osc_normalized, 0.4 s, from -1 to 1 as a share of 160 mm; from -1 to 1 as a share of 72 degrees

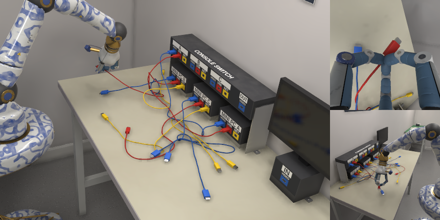R 506 201 104, -5 49 -87, 81 53 26, 1, tips 0 -10 133, 7 3 130, -6 6 133. Base. Camera -51 -1284 909, 43 73 -53, 88 -47 7

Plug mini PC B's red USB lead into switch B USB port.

[0.284, -0.416, 0.221, 0.020, 0.001, -0.383, 1.00, 0.000, 0.026, -0.012, -0.027, -0.012, -0.020, 0.026, -0.013, -0.024, 0.000, 0.000, 0.000]
